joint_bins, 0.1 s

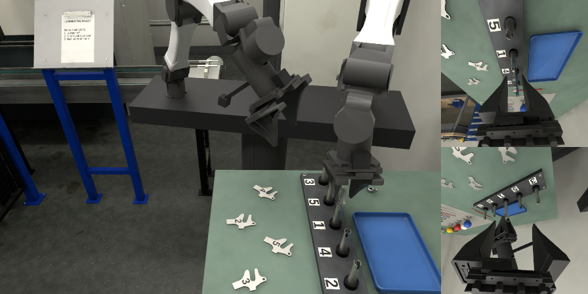R joints 41 33 66 43 71 -14, 425 83 188, 21 63 -75, -90 42 10, 75. L joints 11 35 72 55 97 20, 511 215 114, 32 6 -95, -18 98 0, 30. Camera 1053 113 606, -78 -21 -59, -23 97 -4

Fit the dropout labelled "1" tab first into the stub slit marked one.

128 128 128 128 128 128 255 128 127 125 134 128 128 153
